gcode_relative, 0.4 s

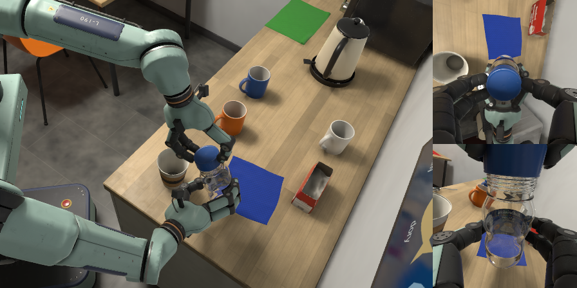R 725 -258 138, 71 67 -22, 69 -59 42, 65, tips 0 -42 176, 15 47 178, -15 46 178. L 692 -231 240, 34 -24 -91, 74 -53 42, 55, tips 0 39 168, 15 -39 169, -15 -38 168. Camera 547 -678 941, 20 55 -81, 97 -20 11

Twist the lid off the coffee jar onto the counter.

T1 G91 G1 X0.0 Y0.0 Z0.0 A0.0 B0.0 C0.0 S50.5
T2 G91 G1 X-15.5 Y50.7 Z27.3 A4.9 B3.2 C-7.4 S40.1
T2 M100 (thumb) 0.0 -0.3 -1.3
T2 M100 (middle) 0.0 -1.3 0.8
